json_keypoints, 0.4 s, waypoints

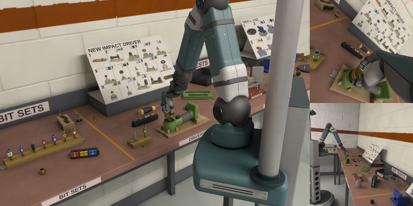R 373 -298 100, -1 -1 -100, 71 -70 -1, 36, tips 15 19 124, 21 70 125, 4 70 126. Base. Camera -27 878 690, 34 -85 -40, -94 -35 -4
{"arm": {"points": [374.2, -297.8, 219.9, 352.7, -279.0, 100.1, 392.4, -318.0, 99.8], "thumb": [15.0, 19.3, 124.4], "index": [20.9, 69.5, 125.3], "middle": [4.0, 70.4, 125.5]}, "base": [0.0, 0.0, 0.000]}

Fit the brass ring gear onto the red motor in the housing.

{"arm": {"points": [373.7, -298.0, 209.9, 358.4, -285.5, 89.7, 387.6, -314.2, 90.0], "thumb": [15.9, 32.0, 122.3], "index": [20.5, 61.1, 123.3], "middle": [4.1, 66.3, 124.5]}, "base": [-0.1, 0.0, 0.000]}
